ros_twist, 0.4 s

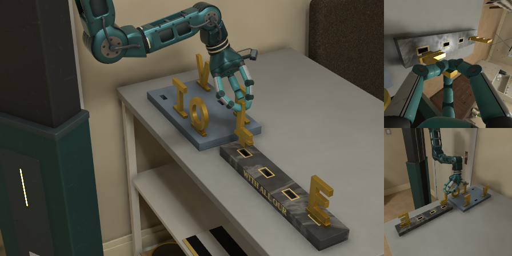R 309 -307 160, -35 -63 -69, -74 -26 62, 4, tips 0 -5 152, 5 3 153, -17 10 151. Base. Camera -932 -859 895, 75 42 -51, 49 -87 -1

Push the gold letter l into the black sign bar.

twist: {linear: {x: -0.004, y: -0.008, z: -0.022}, angular: {x: -0.04, y: -0.01, z: -0.06}}
gripper: {position: 0.043}
thumb: {thumb_x: 0.000, thumb_y: 0.000, thumb_z: 0.000}
index: {index_x: 0.000, index_y: 0.000, index_z: 0.000}
middle: {middle_x: 0.000, middle_y: 0.000, middle_z: 0.000}
cmd_vel: {linear: {x: 0.000, y: 0.000}, angular: {z: 0.000}}
